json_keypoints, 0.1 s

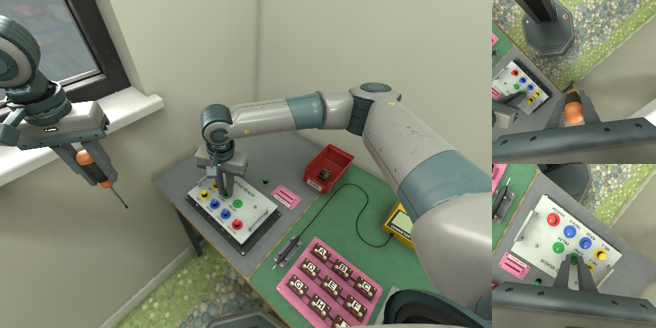R 515 -34 65, 0 0 -100, 46 89 0, 17. L 476 227 256, 1 0 -100, -3 100 0, 29. Base. Head -12 49. Camera 131 -15 628, 64 -14 -75, -21 -98 0
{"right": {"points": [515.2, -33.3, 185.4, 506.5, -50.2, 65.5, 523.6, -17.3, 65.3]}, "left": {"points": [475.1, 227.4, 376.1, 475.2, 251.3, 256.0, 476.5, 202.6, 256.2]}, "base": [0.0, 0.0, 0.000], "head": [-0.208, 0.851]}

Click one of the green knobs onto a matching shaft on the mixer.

{"right": {"points": [515.4, -33.5, 168.9, 510.7, -42.9, 48.9, 519.9, -25.2, 48.9]}, "left": {"points": [475.3, 227.5, 376.0, 475.7, 237.0, 256.0, 476.3, 217.0, 256.0]}, "base": [-0.1, 0.1, 0.000], "head": [-0.206, 0.851]}
